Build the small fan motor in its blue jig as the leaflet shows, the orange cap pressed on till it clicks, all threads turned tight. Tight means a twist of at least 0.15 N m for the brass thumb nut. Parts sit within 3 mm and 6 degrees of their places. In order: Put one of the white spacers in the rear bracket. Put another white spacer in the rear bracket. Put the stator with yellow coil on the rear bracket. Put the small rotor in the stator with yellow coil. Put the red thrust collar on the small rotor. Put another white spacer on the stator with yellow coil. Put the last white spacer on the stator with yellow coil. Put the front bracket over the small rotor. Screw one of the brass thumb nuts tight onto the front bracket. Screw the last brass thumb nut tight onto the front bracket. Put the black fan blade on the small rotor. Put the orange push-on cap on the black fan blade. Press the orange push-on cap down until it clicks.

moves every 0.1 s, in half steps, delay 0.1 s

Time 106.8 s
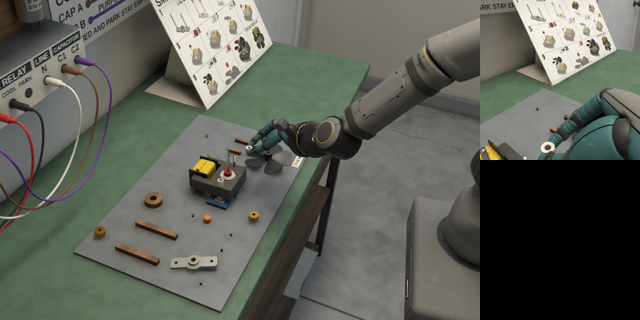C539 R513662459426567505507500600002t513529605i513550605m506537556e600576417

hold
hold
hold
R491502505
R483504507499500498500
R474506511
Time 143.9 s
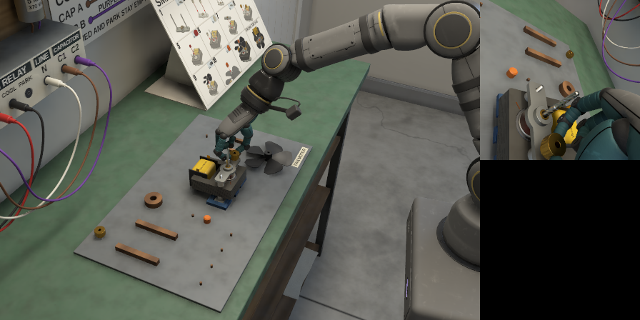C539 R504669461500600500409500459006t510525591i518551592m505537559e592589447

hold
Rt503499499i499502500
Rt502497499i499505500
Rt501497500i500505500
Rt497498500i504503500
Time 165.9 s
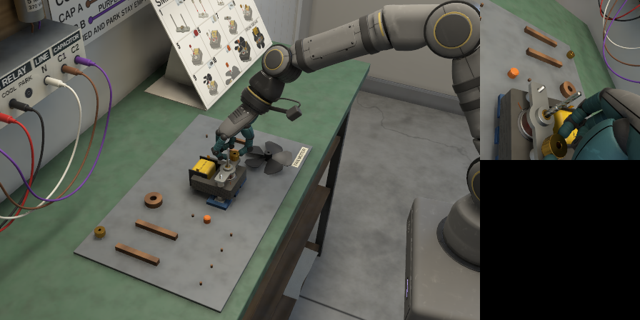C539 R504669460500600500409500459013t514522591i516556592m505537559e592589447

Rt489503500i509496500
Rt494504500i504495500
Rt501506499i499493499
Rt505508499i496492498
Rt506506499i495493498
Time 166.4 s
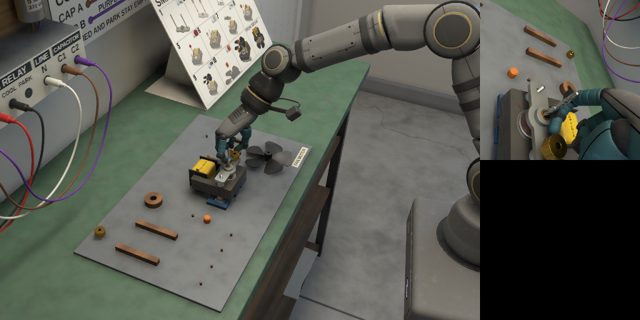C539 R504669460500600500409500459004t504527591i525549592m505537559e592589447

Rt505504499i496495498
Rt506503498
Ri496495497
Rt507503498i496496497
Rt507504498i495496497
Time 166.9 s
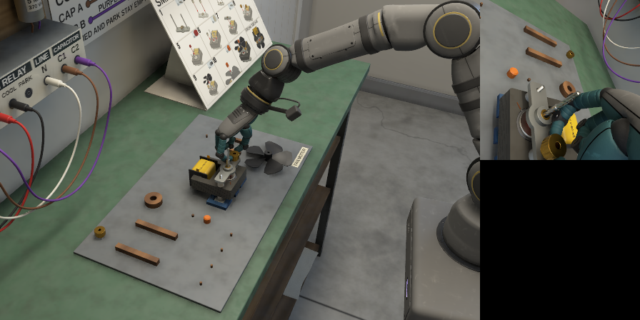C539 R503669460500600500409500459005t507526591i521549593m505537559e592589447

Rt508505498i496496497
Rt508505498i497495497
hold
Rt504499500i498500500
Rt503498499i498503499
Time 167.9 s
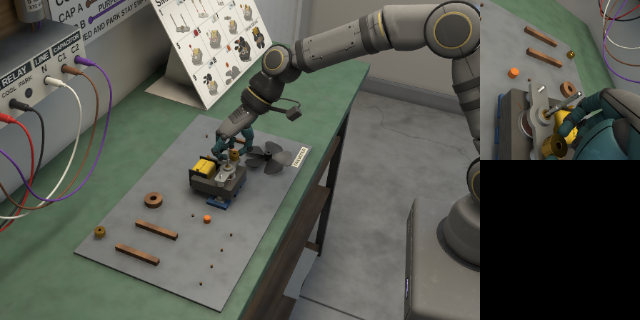C539 R504669460500600500409500459013t514522591i516556592m505537559e592589447

Rt492503500i506495500
Rt498505500i501494500
Rt504508499i497492499
Rt506509498i496492497
Rt506505499
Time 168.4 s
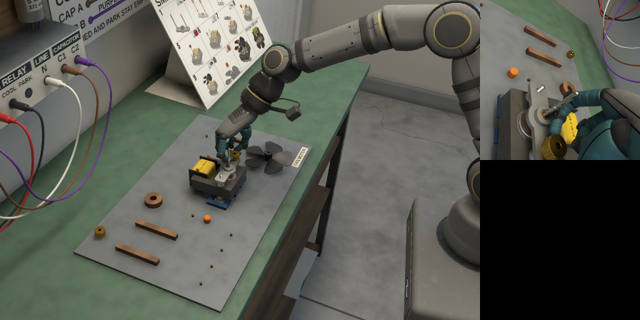C539 R504669460500600500409500459003t505528591i524549592m505537559e592589447

Ri496495498
Rt506503498i495496497
Rt507503498
Rt507504498i495496497
Rt508504498
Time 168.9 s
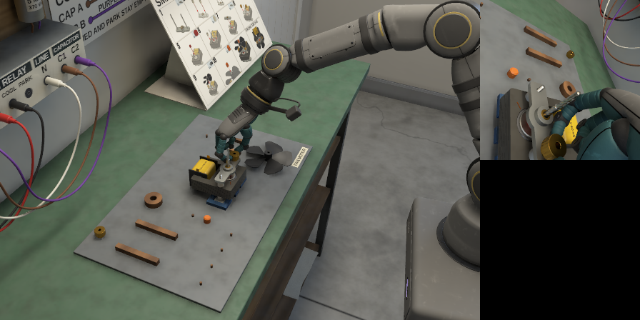C539 R504669460500600500409500459005t507526591i521550592m505537559e592589447

Rt508505497i496495497
hold
Rt506506497
Rt503499500i499501500
Rt503497500i499504500
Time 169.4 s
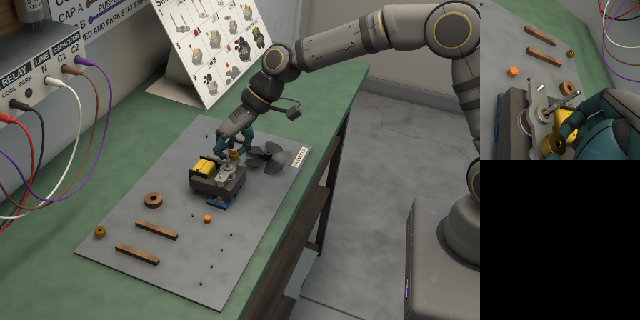C539 R504669461500600500409500459007t514525591i515551592m505537559e592589447

Rt501497500i499505500
Rt497498500i503503500
Rt492500500i508500500
Rt489502500i511497500
Rt491503500i508495500
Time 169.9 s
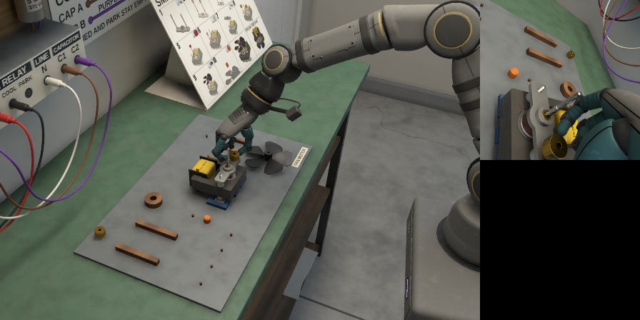C539 R504669460500600500409500459012t510522591i520556592m505537559e592589447

Rt496504499i503495499
Rt502507499i498493498
Rt505508498i496492497
Rt506506499i496493498
Ri496495498
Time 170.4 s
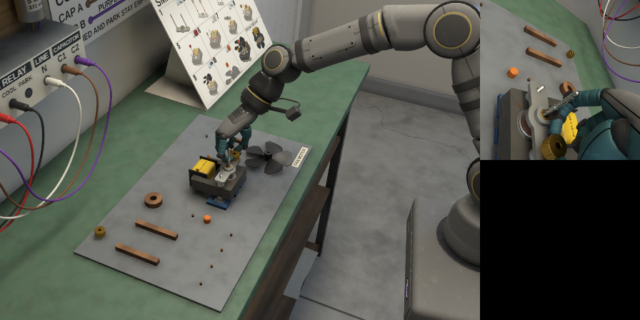C539 R504669460500600500409500459003t505528591i524549591m505537559e592589447

hold
Rt506504498i495496497
Rt507504498
Rt508504497i495496497
Rt508505497i496495497
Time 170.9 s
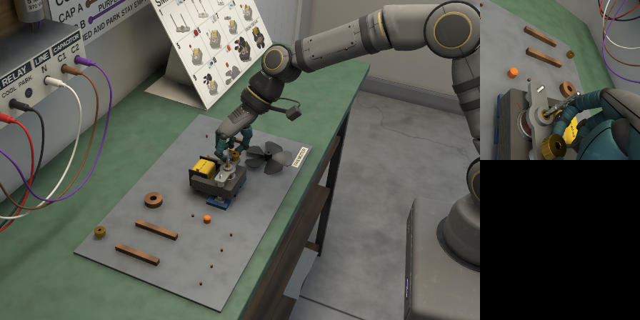C539 R504669460500600500409500459006t508526591i520550592m505537559e592589447

Rt508505497
hold
Rt504499500i499500500
Rt503498499i499503500
Rt502497500i499505500
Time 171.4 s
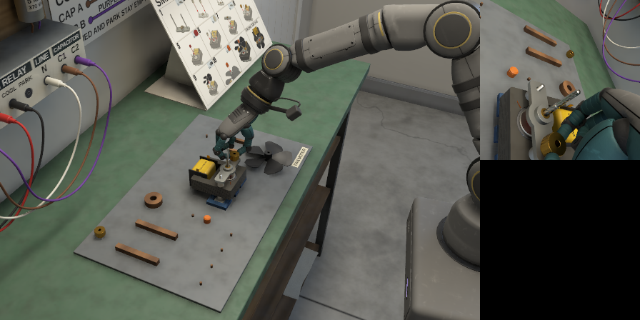C539 R504669461500600500409500459008t514524591i515551592m505537559e592589447

Rt499498500i501504500
Rt494499500i506501500
Rt489501500i509498500
Rt488503500i509496500
Rt493504500i505495500
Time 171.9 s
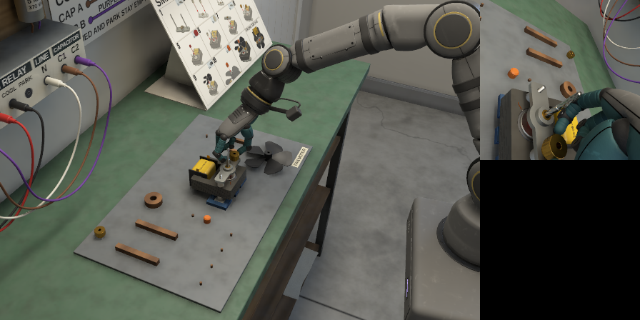C539 R504669460500600500409500459012t508522591i522555592m505537559e592589447

Rt499506499i500494499
Rt505508499i497492498
Rt506508498i496492497
Rt505504499
Rt505503499i496495498
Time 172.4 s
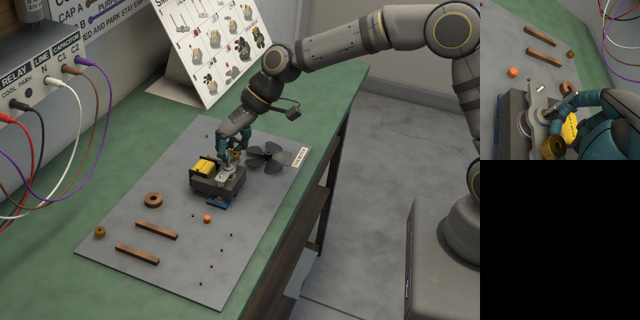C539 R504669460500600500409500459002t505528591i524549592m505537559e592589447

Rt506503498i495496497
Rt507503498i495496497
Rt508504498i495496497
Rt508504498i496495497
Rt508505497i496495497
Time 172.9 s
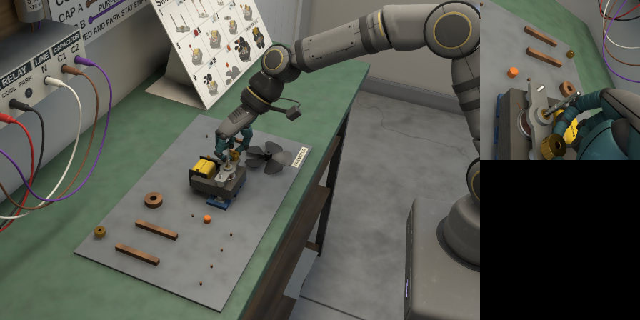C539 R504669461500600500409500459006t509526591i519551592m505537559e592589447

Rt507505497
hold
Rt503498500i499502500
Rt502497500i499505500
Rt501497500i500505500
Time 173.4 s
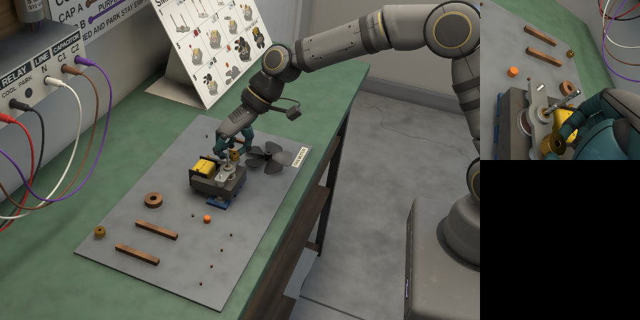C539 R504669461500600500409500459009t514524591i515552592m505537559e592589447

Rt496499500i504503500
Rt491501500i509499500
Rt488502500i510496500
Rt491503500i507495500
Rt497505499i502494499
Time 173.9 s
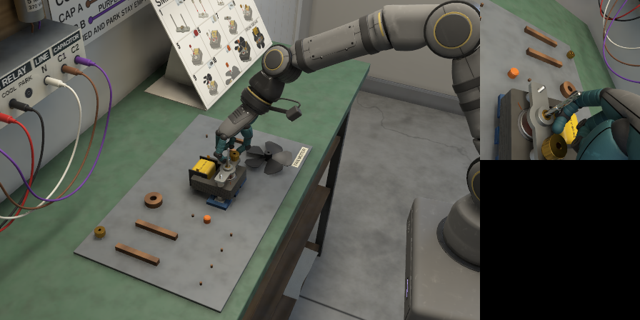C539 R504669460500600500409500459010t505523591i524554592m505537559e592589447

Rt503507499i498493498
Rt505508498i495492497
Rt506505499i496494498
hold
Rt506503499i496495498
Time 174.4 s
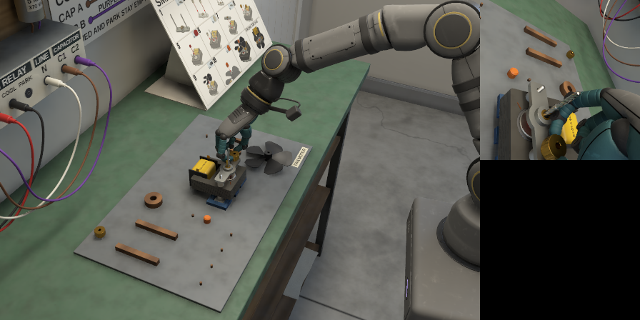C539 R504669460500600500409500459003t505528591i523549592m505537559e592589447

Rt507503498i496496497
Rt507503498i495496497
Rt508504497i496496497
Rt508505497i496495497
hold
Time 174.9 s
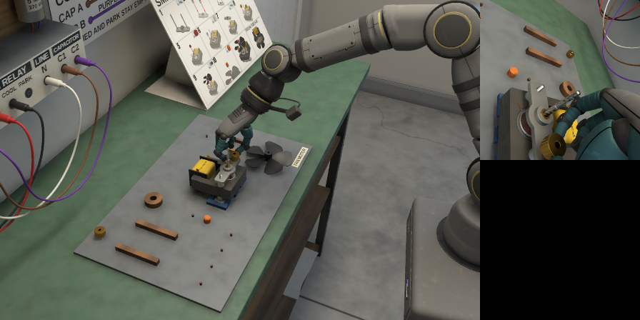C539 R504669461500600500409500459006t510525591i518551592m505537559e592589447

Rt506505498i498494498
Rt504499500i499501500
Rt503497500i499504500
Ri499505500
R499500498t498498499i502503499
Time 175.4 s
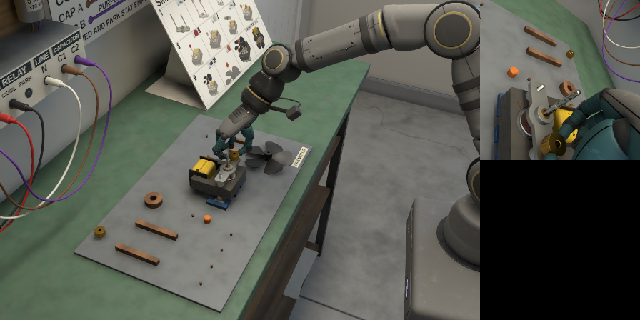C539 R504669461500600500409500459010t515523591i515554592m505537559e592589447

Rt493500500i507500500
Rt489502500i511497500
Rt489503500i509496500
Rt494504499i504495499
Rt501506499i499493499
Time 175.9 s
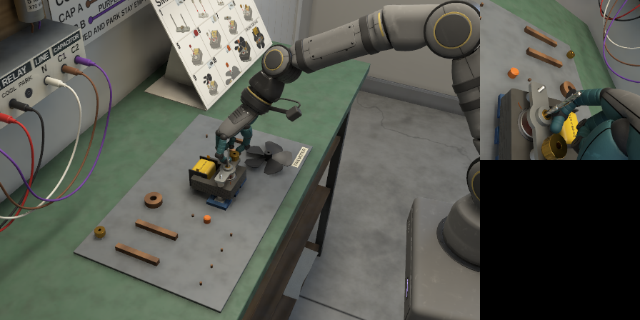C539 R504669460500600500409500459009t504524591i525553592m505537559e592589447

Rt505508499i496492498
Rt506506499i495493498
hold
Rt505503499
Rt506503498i496495497
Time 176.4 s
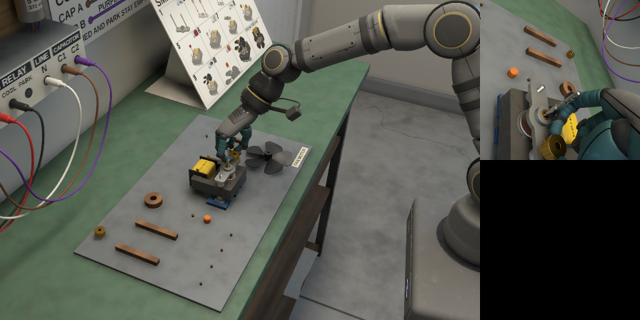C539 R504669460500600500409500459003t505528591i523549592m505537559e592589447

Rt507503498i495496497
Rt508504498
Rt508505498i496495497
Rt508505497i497495497
hold
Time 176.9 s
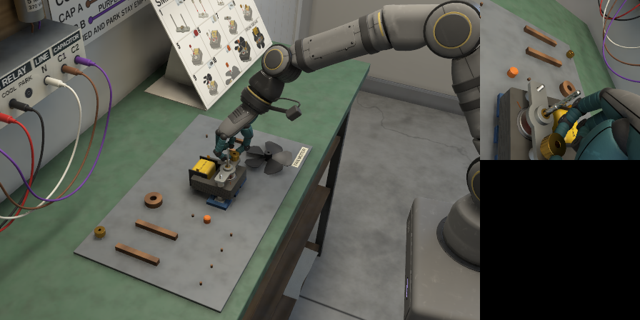C539 R504669461500600500409500459006t510525591i518551592m505537559e592589447

Rt504499500i499500500
Rt502498500i499503500
Rt502497500i499505500
Rt500498499i500504499
Rt495499500i505501500
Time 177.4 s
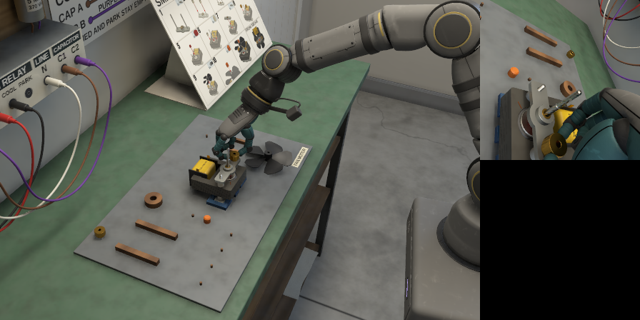C539 R504669460500600500409500459011t515522591i514555592m505537559e592589447

Rt490501500i509498500
Rt488502500i510496500
Rt492503500i506495500
Rt498505499i501494499
Rt504508498i497492498
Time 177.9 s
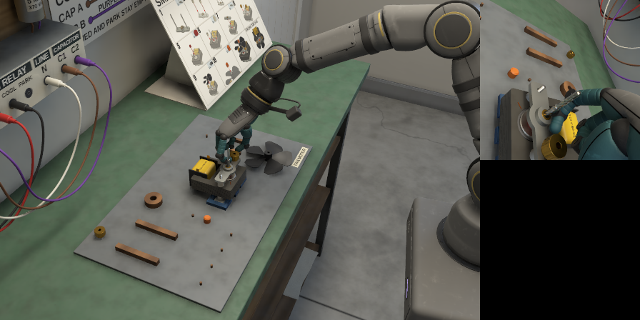C539 R504669460500600500409500459009t503523591i525553592m505537559e592589447

Rt506508498i496492497
Rt506505499
Ri496495498
Rt506503499i495496498
Rt507503499
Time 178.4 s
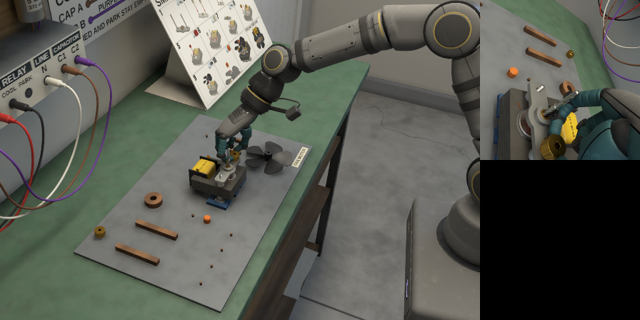C539 R504669460500600500409500459003t506528591i524549592m505537559e592589447

Rt508503498i495496497
Rt508504498i496495497
Rt508505497i496495497
hold
Rt506506497
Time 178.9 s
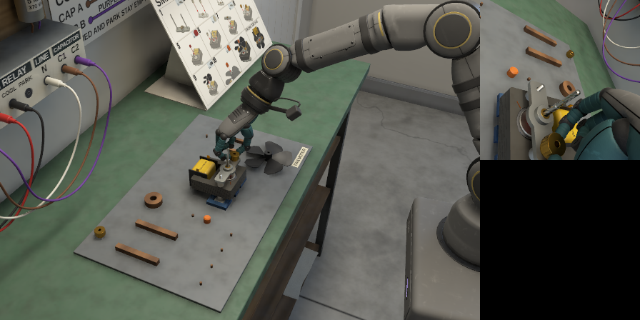C539 R504669461500600500409500459007t512525591i516551592m505537559e592589447

Rt503499500i499501500
Rt503497500i499505500
Rt501497500
Rt497498499i503503499
Rt492500500i508500500
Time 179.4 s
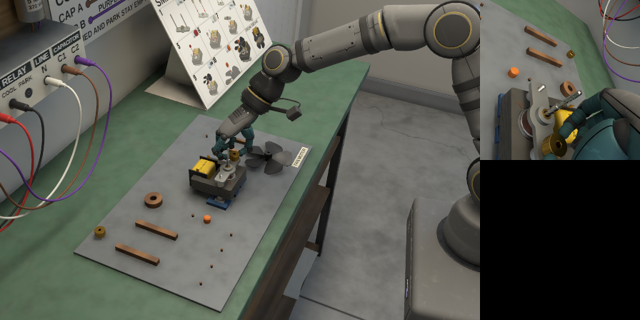C539 R504669460500600500409500459012t515522591i514555592m505537559e592589447

Rt489502500i511497500
Rt491503500i508495500
Rt496504499i503494499
Rt502507499i498493498
Rt504508499i495492498
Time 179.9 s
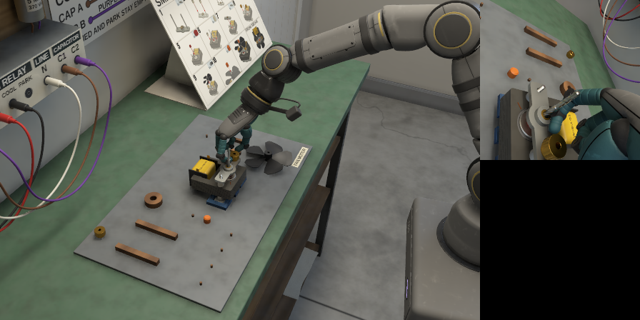C539 R504669460500600500409500459008t504524591i526552592m505537559e592589447

Rt505506499
Rt505504499
Ri497495498
Rt507503498i496496497
Rt507503498i495496497
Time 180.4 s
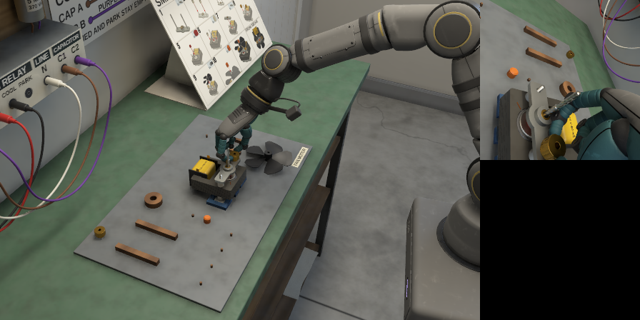C539 R504669460500600500409500459003t506527591i523549592m505537559e592589447

Rt508504498i495496497
Rt508505498i496495498
Ri497495497
Rt506505497
Rt504499500i499501500
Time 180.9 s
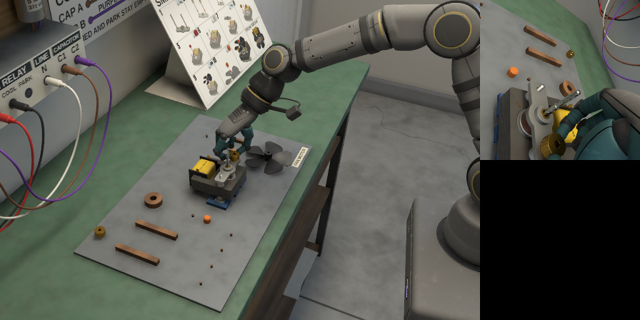C539 R504669461500600500409500459007t512525591i516551592m505537559e592589447

Rt503498499i499504500
Rt502497500i499505500
Rt499498500i501503500
Rt494499500i506501500
Rt490501500i510498500
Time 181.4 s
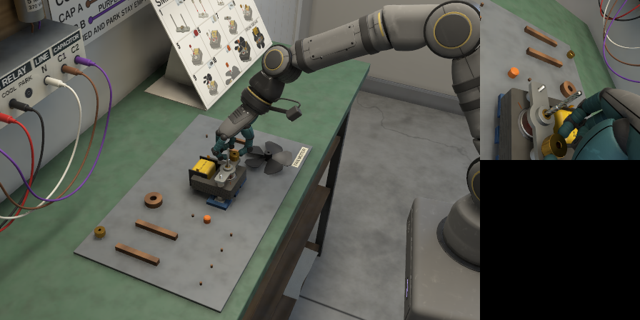C539 R504669460500600500409500459012t514522591i515556592m505537559e592589447

Rt489502500i509496500
Rt494504500i505495500
Rt500506499i500493499
R500500500t504508498i496492497
Rt505508498i495492497
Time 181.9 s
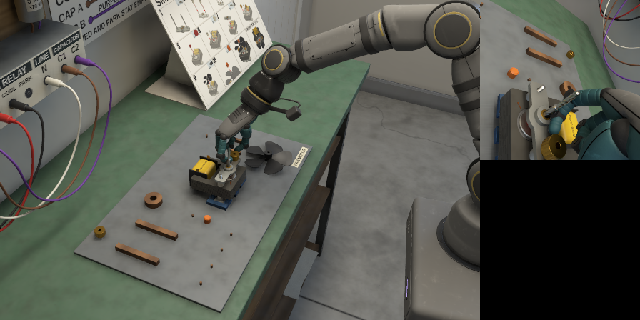C539 R504669460500600500409500459005t504526591i525550592m505537559e592589447

Rt505505499i496495498
Rt505504499
Rt506503498i496495497
Rt507503498i496495497
Rt508504498i495496497
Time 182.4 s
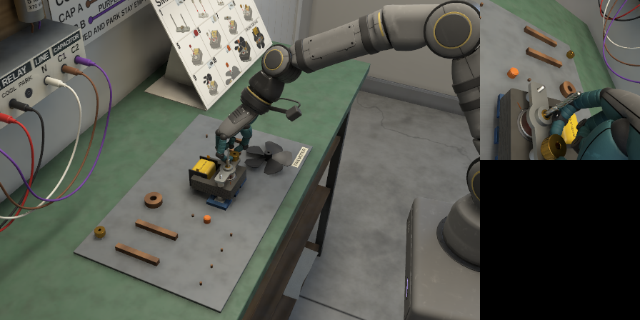C539 R504669460500600500409500459005t506527591i522550592m505537559e592589447

Rt508505498
Rt508505498i496495497
hold
Rt506506497
Rt503499499i499502500
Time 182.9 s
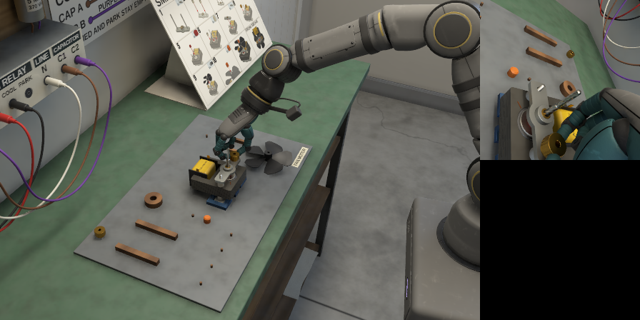C539 R504669461500600500409500459007t513525591i515551592m505537559e592589447

Rt503497499i500505500
Rt501497500
Rt496498500i504503500
Rt491500500i508499500
Rt488502500i510496500
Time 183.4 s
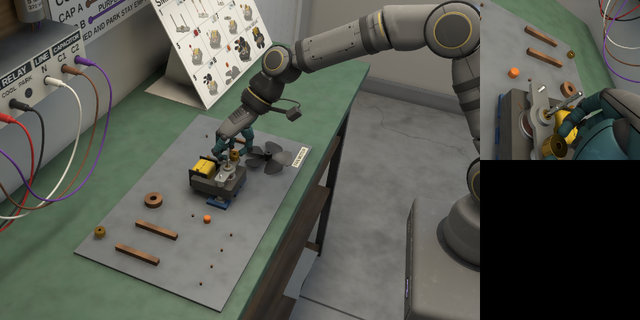C539 R504669460500600500409500459013t513521591i517556592m505537559e592589447

Rt491503500i507495500
Rt497505500i502494499
Rt503507499i498493498
Rt506509498i496492497
Rt506506499i496494498
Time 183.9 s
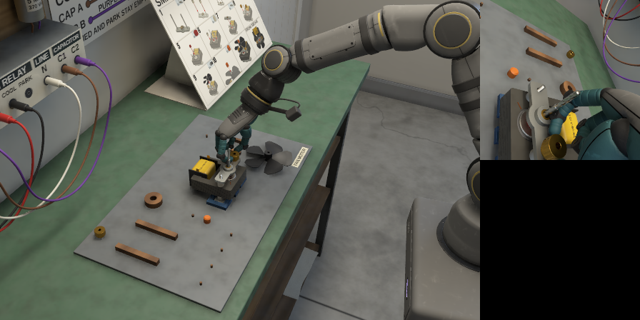C539 R504669460500600500409500459005t504526591i524549592m505537559e592589447

Rt505504499
Rt506503499i496495498
Rt507503498i496496497
Rt507504498i495496497
Rt508504497i495496497
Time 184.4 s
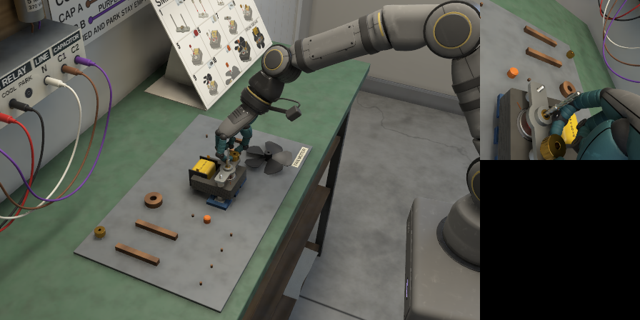C539 R504669460500600500409500459005t507526591i522550592m505537559e592589447

Rt508505497i495495497
hold
Rt506506497
R499500498t503499500i499501500
Rt503497500i500504500
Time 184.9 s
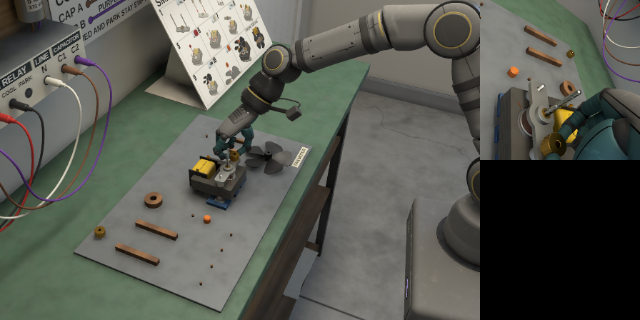C539 R504669461500600500409500459007t514525591i515551592m505537559e592589447

Ri499505500
Rt498498499i502503499
Rt493500500i507500500
Rt489502500i511497500
Rt489503500i509496500
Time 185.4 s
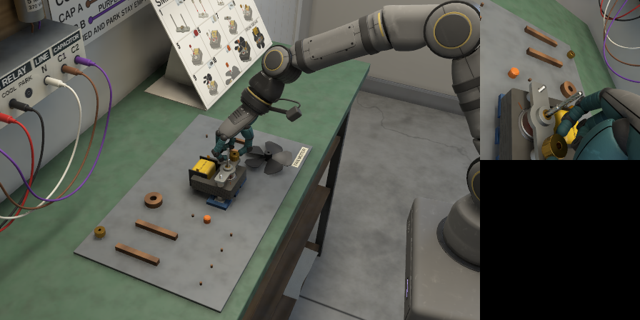C539 R504669460500600500409500459012t511522591i519555592m505537559e592589447

Rt494504500i504495500
Rt501506499i499493499
Rt505508499i496492498
Rt506506499i495493498
Rt505504499i496495498
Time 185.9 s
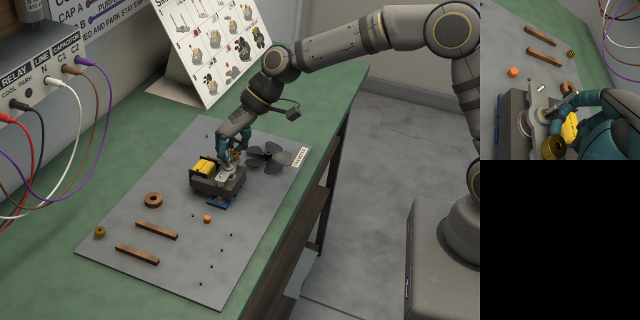C539 R504669460500600500409500459003t505528591i524548592m505537559e592589447

Rt506503498
Ri496496497
Rt507504498
Rt507504498i495496497
Rt508505498i496495497
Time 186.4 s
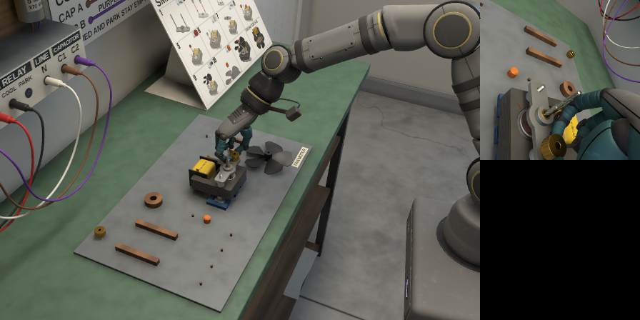C539 R504669460500600500409500459005t508526591i520550592m505537559e592589447

Rt508505497i496495497
hold
Rt504499500i498500500
Rt503498500i499503500
Rt502497500i499505500
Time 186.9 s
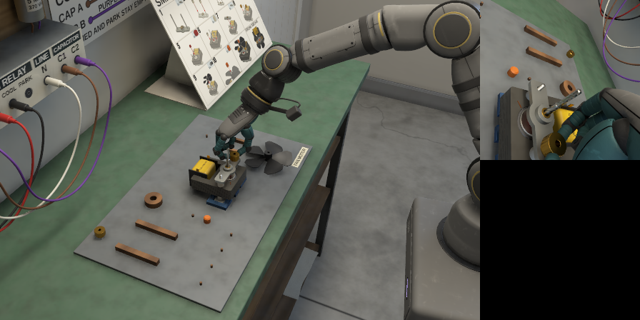C539 R504669461500600500409500459008t514524591i515552592m505537559e592589447

Rt500498499i500504499
Rt495499499i505502499
Rt490501500i509498500
Rt489502500i511496500
Rt492503500i506495500
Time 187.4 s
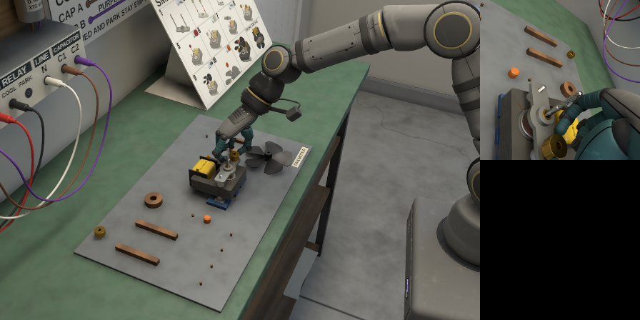C539 R504669460500600500409500459012t510522591i519556592m505537559e592589447

Rt498505499i501494499
Rt504508499i497492498
Rt506509499i496492498
Rt505505499
Rt505504499i496495498
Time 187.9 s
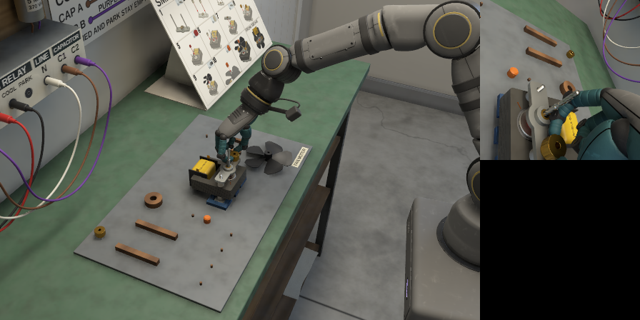C539 R504669460500600500409500459003t505528591i524548592m505537559e592589447

Rt506503498i495496497
Rt507503498
Rt508504498i495496497
Rt508504498
Rt508505497i496495497
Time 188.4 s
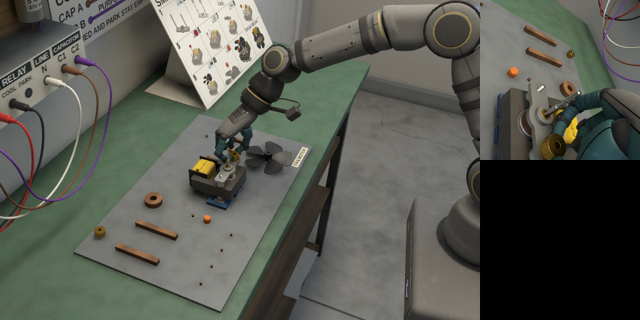C539 R504669461500600500409500459006t509526591i519551592m505537559e592589447

Rt507505497
hold
Rt503499500i499501500
Rt503497500i499505500
Rt501497500
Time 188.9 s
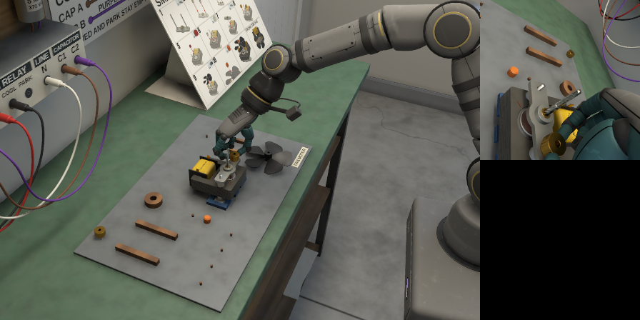C539 R504669461500600500409500459008t514524591i515552592m505537559e592589447

R499500498t498498500i503503500
Rt492500500i508500500
Rt489502500i511497500
Rt490503500i508495500
Rt496504499i503494499
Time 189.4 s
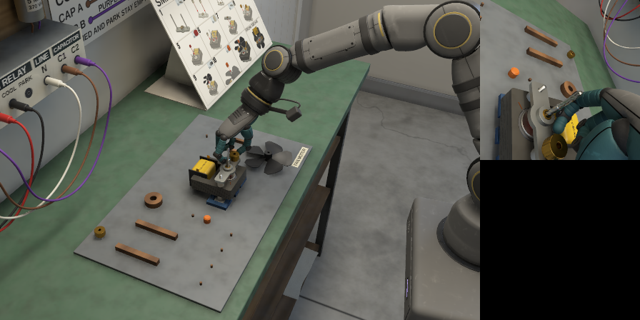C539 R504670460500600500409500459011t506523591i524554592m505537559e592589447

Rt502507499i498493499
Rt505508498i495492497
Rt506506499
hold
Ri496495498
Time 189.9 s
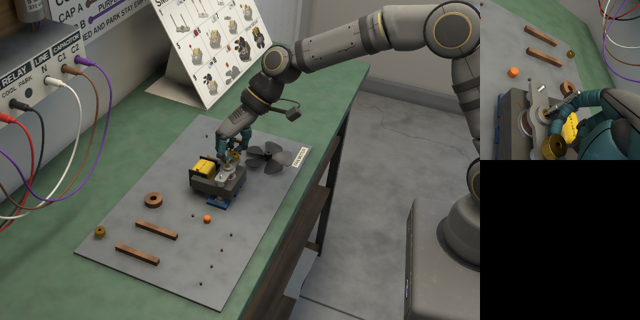C539 R504670460500600500409500459003t505528591i523549592m505537559e592589447

Rt506503498
Rt507503498i495495497
Rt508504498i495495497
Rt508505498
Rt508505497i497495497
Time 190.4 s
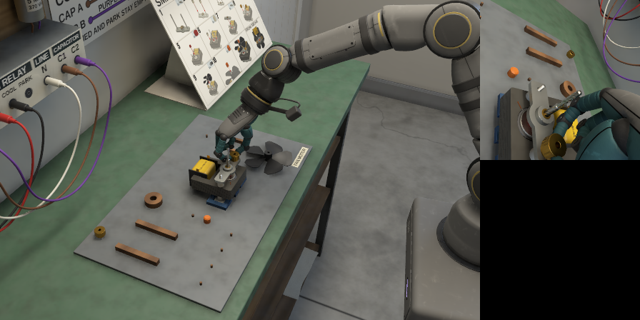C539 R504669460500600500409500459006t509525591i519551593m505537559e592589447

hold
Rt504499499i499501499
Rt502498500i499504500
Rt502497500i499505500
Rt499498500i501503500
